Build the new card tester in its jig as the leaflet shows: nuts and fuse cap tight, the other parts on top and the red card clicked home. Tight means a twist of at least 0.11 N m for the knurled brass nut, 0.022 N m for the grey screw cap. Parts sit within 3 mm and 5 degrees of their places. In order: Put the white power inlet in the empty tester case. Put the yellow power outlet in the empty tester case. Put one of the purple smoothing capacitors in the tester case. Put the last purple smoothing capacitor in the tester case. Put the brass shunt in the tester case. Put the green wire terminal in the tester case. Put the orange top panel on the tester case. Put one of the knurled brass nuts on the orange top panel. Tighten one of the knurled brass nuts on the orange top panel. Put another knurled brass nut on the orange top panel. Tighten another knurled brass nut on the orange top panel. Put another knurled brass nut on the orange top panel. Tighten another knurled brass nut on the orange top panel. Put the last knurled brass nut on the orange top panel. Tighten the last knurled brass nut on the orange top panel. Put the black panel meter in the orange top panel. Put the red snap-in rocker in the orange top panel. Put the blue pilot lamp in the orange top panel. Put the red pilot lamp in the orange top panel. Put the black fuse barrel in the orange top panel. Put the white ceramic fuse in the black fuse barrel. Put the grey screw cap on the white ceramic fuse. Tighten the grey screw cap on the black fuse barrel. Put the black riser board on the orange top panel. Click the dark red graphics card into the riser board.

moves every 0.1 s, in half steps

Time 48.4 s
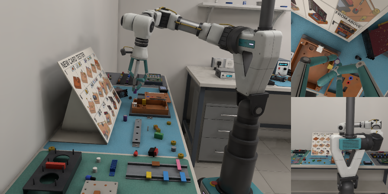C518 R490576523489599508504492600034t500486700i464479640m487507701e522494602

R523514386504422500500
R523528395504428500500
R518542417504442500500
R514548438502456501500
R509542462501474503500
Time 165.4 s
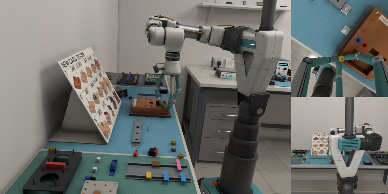C518 R529587494500600500490500600008t500493698i516511695m495502699e515506582

R487500504501510503500e501494503
R487500504501518503500e501492503
R487500504501526503500
R486500506501530503500
R486500506501530503500
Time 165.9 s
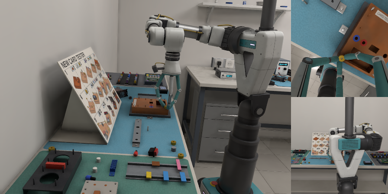C518 R529586494500600500502500600008t500494698i517510695m496503699e515505582

R484500505501528503500
R484502505501524503500
R483502507501522503500
R485502508501520503500
R485502508503520504500
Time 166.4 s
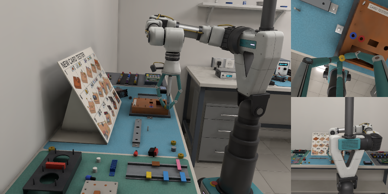C518 R529586493501600499517500598007t500495697i519510695m497502698e515505582

R484502510503520504500
R484500510503520504500
R484500510501520503500
R484502510501520503500
R484502510501520503500
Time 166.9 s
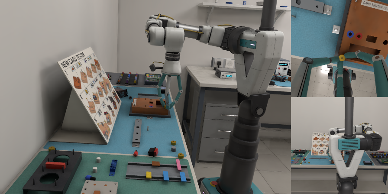C518 R529586493501600500530500595008t500495697i520509695m498503698e515505582

R483502511503518504500
R483502511503516504500
R483502511503514504500
hold
hold
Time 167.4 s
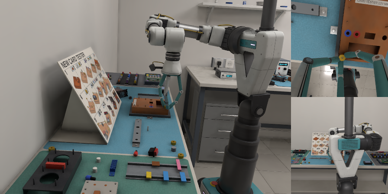C518 R529586493500600500540500592008t500496697i521508695m499505698e515505581

R484502514501504503500
hold
hold
Rt500522490i489497497m528480483
Rt500509496i496499499m512492494
Rt500499500i500501500m500500501
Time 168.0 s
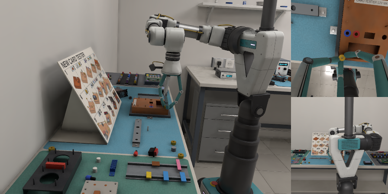C518 R529586493500600499541500591009t500495697i521508695m498505698e515505582

Rt500499500i501501500m499501500
Rt500499500i502501501m500501500
Ri503501500m503500498
Rt500502498m504501498
Rt500504498i500500499m506501498
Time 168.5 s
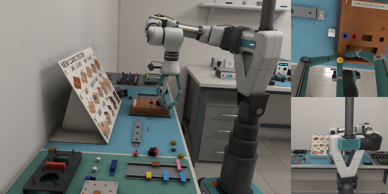C518 R527587494500600500541500591020t500487699i524509695m490507700e515505582

Ri498499500m507501498
Rt500506498i497498500m509500497
Rt500507498i497498500m510500497
R498496504i496498500m511500497
R498494504502498501500t500508497i496498500m512500497
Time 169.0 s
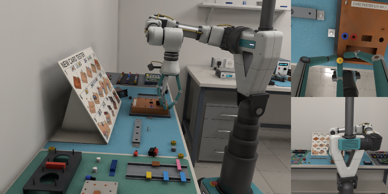C518 R527587494499600500542500591017t500488698i519507695m490507699e515504582

R498492504502476501500t500509497i496498500m513499496
R498494504502448501500t500509497i496498500m514499496
R498496504500424500500t500509497i496498500e501502503
R498500504500416500500t500509497i496498500m515498496
R498500504500434500500t500509497m517498495
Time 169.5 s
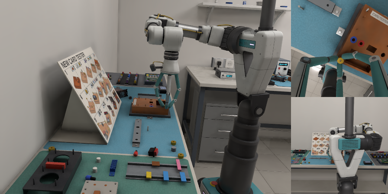C518 R527586494500600500507500600013t500490698i515505696m489507700e515504582

R498502504502462501500i496497499m519499494
R497504505t500509497m520500494
R497506505i496497499m522501494
R497506505m523501493
Ri495497499m524501493
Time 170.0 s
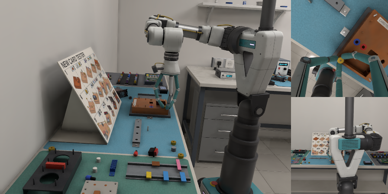C518 R527587494500600500490500600012t500490698i515504696m489505700e515505582

Ri495497498m525502492
Rt500510497i494497498m526502492
Rt500510496i494497497m527502491
Rt500504499i498504502m519500494
Rt500511496i487497497m522491491
Rt500520492i474489491m532483484
R497500505t500526488i467484485m539480479
Ri470486486m540482479
Rt500526488i471488486m540484479
Rm540485479
R500500504499508502500i471488486
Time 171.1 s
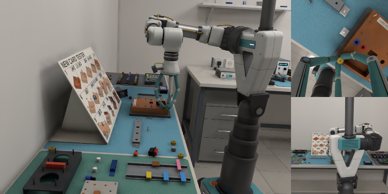C518 R527587494500600500490500599009t500491697i512502696m488502699e515505582

R499500506499516502500
R499500506501524503500
R497500505502528501500
R497500505502528501500
R497500505502528501500
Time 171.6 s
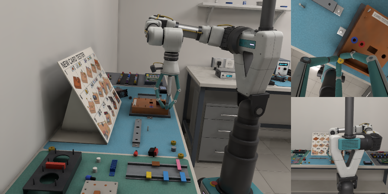C518 R527587494500600500506500600009t500491697i513500696m490504699e515505582

R497500505501524503500
R497500505501522503500i469492486
R496500507501520503500
R496500507502518501500
R496500507502518501500t500524490i468495486m536480480
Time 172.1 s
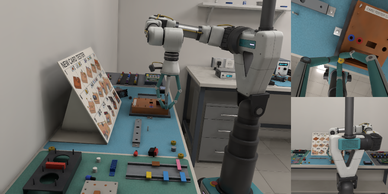C518 R527587493500600500521500598008t500492697i513498696m491505699e515505582

R496500507502518501500
R496500507501518503500i467496486m535479480
R498500508501518503500
R497500510501516503500t500523490i466497486m534477480
R497500510501516503500
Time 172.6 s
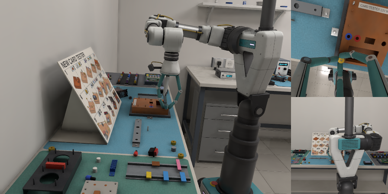C518 R527587493500600500532500595008t500492697i513497696m492506699e515505581

R497500510502514501500i465499486m533475480
R497500510502512501500
R497502510502510501500i465501486m531474480
hold
R497502510i465502486m530472480
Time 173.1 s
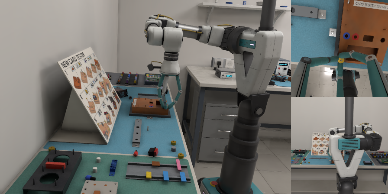C518 R527586493500600500540500591007t500492697i513497695m493506698e515505581

hold
Ri464504486m530471480
hold
R497502510501502503500i464505486m529470480
R497502510501504503500
R497502510501506503500i463506486
R497500510501508503500t500522491m531475482
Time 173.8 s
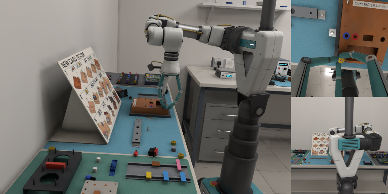C518 R527586493500600500542500591007t500492696i513497696m491502698e515505581

hold
R497502510502508501500
R497502510502508501500t500521491i462507485
R497502510502508501500
R497502510501506503500
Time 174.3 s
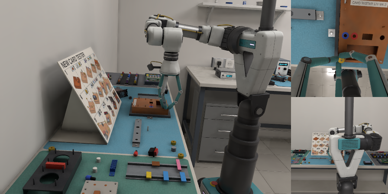C518 R527586493500600500545500589007t500493697i513497696m491502698e515505581

hold
Ri461508485m530474482
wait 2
Rt500512495i476501491m519484490
Rt500502499i496501499m503497499
Rt500499500i501500500m499500500
R497500510t500499500i501501500m499501500
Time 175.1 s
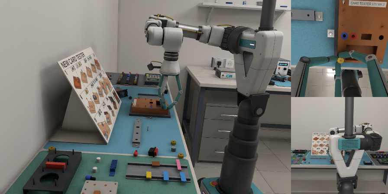C518 R527587493500600500547500589011t500490697i513496696m489501698e515505582

Rt500500499i502502500m499502500
Rt500500499i503502500m500503500
Rt500500499m501504500
Ri500500501m502505500
Ri499500500m503503499
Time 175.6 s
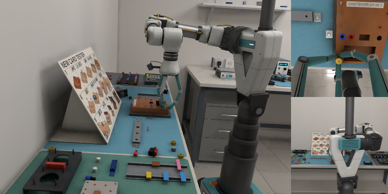C518 R526587495499600500547500588017t500486697i516498696m485505699e515505582

Rt500502499
Rt500503499i499500500m503500499
hold
R503494499
R503484499t500503500m503499500
R503474499m503498500e503484504
R503468499t500504499e504480502
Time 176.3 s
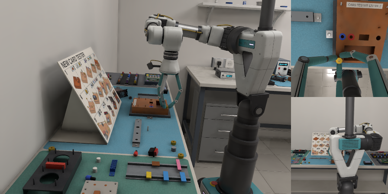C518 R526585494499600500547500588016t500487697i515498696m487507699e515504582

R503470499m503497499
R503480499t500498501i500503501m497501500
Rt500494502i501507502m495503500
Rt500492503i502508503m495504501
Ri502507502m497503501
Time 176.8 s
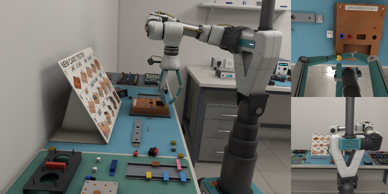C518 R526581495499600500547500588019t500485698i515504698m485507699e516501582

Rt500497501i501505501
R502500496m500501500
R505508494
R505512494500488500500
R505510494500460500500
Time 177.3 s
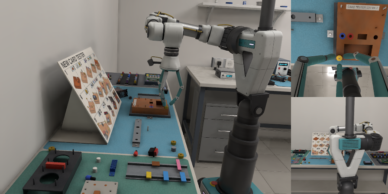C518 R527582494499600500546500589024t500482699i516509699m484509699e515502581

R504504497500432500500
R503500499500414500500
R501502498500420500500
R501510498500448500500
R501516498
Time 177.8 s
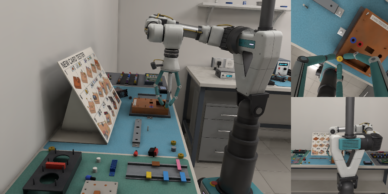C518 R527583494499600500500500600024t500482699i516509699m484509699e515504581

R504516497
R504510497
R504504497
hold
Ri499500501
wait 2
R503500499t500504500i498499500m503498500
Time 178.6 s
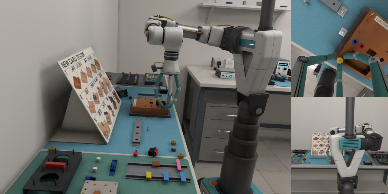C518 R527586494499600500494500600024t500482699i516509699m484509699e515506581

R503498499i496498500
Rt500504500m503498500
Rt500504500m504498500
Rt500504500i496498500
Rt500504500i496497500m500501500
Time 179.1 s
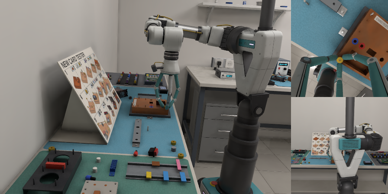C518 R527586494500600500494500600015t500488700i513508700m488507700e515505581

R501498498500508500500t500504498i495497498m506497498
R503498499500518500500t500515493i481488491m520488491
R503498499500526500500t500525489i469482484m532481484
R503498499500528500500t500520492i475485488m526484487e502492501
R501496498500528500500m523483488
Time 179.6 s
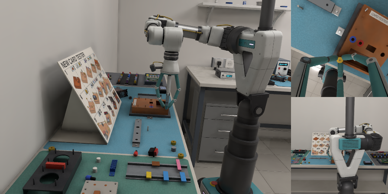C518 R527586494500600500509500600011t500489698i511506699m491508698e515505581

R501496498502526501500
R501498498502522501500i475487489m521481489
R503500499500520500500t500521492i472487487m522480488
R501498498500518500500t500524490i468485485m526477485
R500498500500518500500t500526489i464483482m530478483
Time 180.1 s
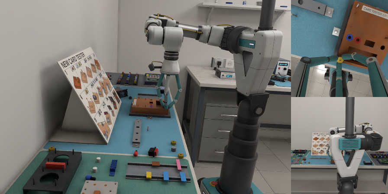C518 R527586494500600500524500597010t500490698i512505699m490504698e515504581

R500498500500518500500t500527488i462482480m533480482
R502498501499518502500i462483480m533481482
R502498501499518502500
R500498500500518500500
R500498500500516500500
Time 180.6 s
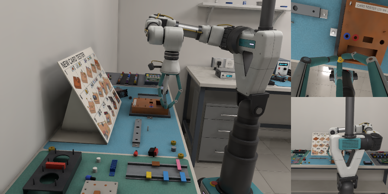C518 R527586494500600500536500593010t500490698i513504699m491505698e515504581

R500498500500514500500i461485480m531480482
R500498500502514501500
R499498502502512501500i460487480m531479482
hold
R499498502500504500500
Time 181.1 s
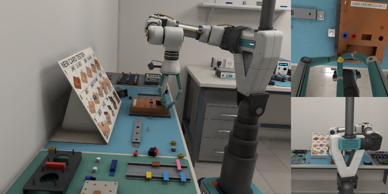C518 R527586493500600501544500590010t500491698i514504699m492506698e515504581

Ri458488480m530477482
hold
hold
R501500503500506500500t501525489i457489479
R501500503500512500500
R501500503500516500500
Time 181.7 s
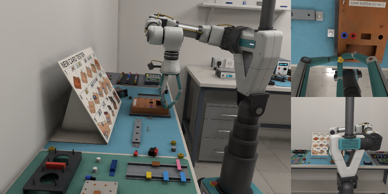C518 R527586493500600500547500588010t500490698i514504699m492506698e515504581

R501498503500516500500t501525489i457491479m529477482
hold
Rt501525489i456492479m528476482
hold
Rt501525489i455493479m529475482
Rt501525490m529474482
Rt501519493i468489486m523481488
Rt500507498i488498497m508493497
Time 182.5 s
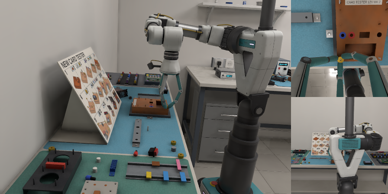C518 R527586494500600500552500586010t500490698i514504699m492507698e515504581

Rt500499500i500501500m499500500
Ri501502500m499501500
Rt500499499m499501499
Rt500499499i502502500m499501499
Rt500498499i502501500m498501499
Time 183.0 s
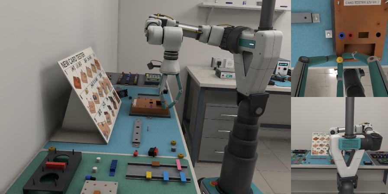C518 R527586494500600500552500585017t500486698i516506699m489509698e515504581

Rm498501500
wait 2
Rt500499501i500502500m498500501
Rt500497502m497500501
Ri500503501m497500501
R501488498t500498501m497500501
R501478498t500499500
R501468498t500499500
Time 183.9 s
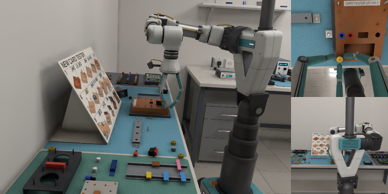C518 R527584494500600500552500585025t500482699i517509700m484509700e515503581

R503468499
R504476497
hold
hold
hold
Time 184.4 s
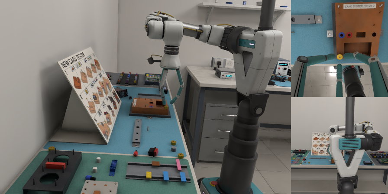C518 R527580494500600500552500585025t500481699i517509700m483509700e516501581

R502484492501496503500
R502472483501492503500
R504468462500480500500
R505480439500468500500
R506492411500450500500
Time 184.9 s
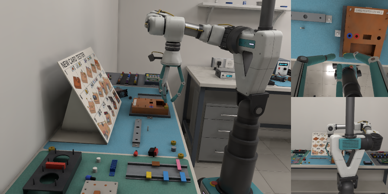C518 R527576487500600500541500591025t500481699i517509700m483509700e515499576

R507502387500438500500
R509506370500428500500
R510510363500424500500
R509510362500422500500
R509508362499422502500
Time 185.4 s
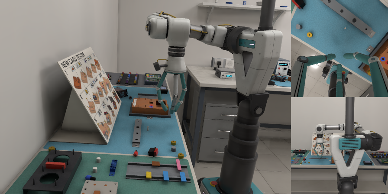C518 R528578460500600501488499599025t500481699i517509700m483509700e517503550

R509508365497424501500
R509508370497426501500
R509510387497436501500
R508512407497446501500
R506520437497464501500
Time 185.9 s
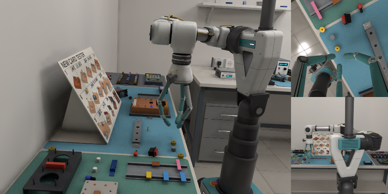C518 R530580435500600501443500582025t500481699i517509700m483509700e526506525

R502524461497476501500
R501520480
hold
R503502499
hold
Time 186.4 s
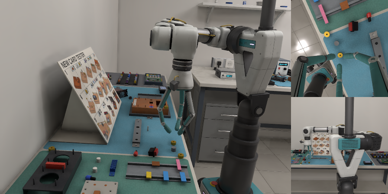C518 R530584431500600500437500578025t500481699i517509700m483509700e528509521

hold
hold
hold
hold
R501498503
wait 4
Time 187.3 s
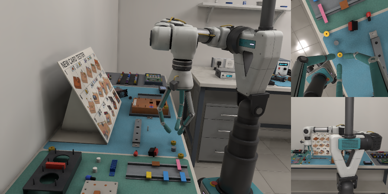C518 R530584431500600499437500578025t500481699i517509700m483509700e528509521

R502510501
R502524501
R499536502502500501500
R499540502
R500538500
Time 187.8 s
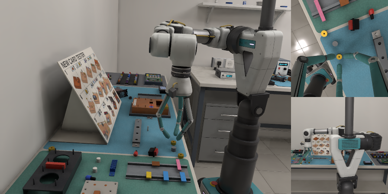C518 R529589432500600500437500578025t500481699i517509700m483509700e528511521

R503534499
R503528499
R503520499
hold
hold
